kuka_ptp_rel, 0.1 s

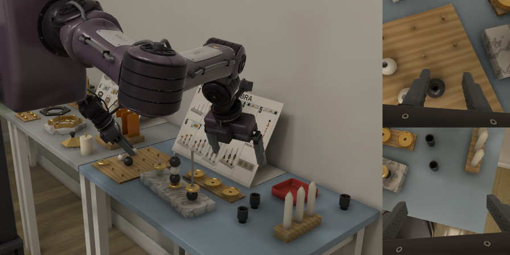R joints 116 104 -124 131 -61 -15 96, 392 -345 270, 41 13 -90, 29 -96 0, 110. L joints 66 65 -123 105 2 -21 81, 451 241 76, 54 -26 -80, -44 -90 0, 44. Torso joints 919. Base. Camera -353 -1063 709, 60 72 -34, 77 -64 0

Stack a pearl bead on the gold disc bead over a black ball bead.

L: PTP_REL {A1 0.14, A2 1.03, A3 0.62, A4 -2.64, A5 -0.75, A6 3.55, A7 -0.30}
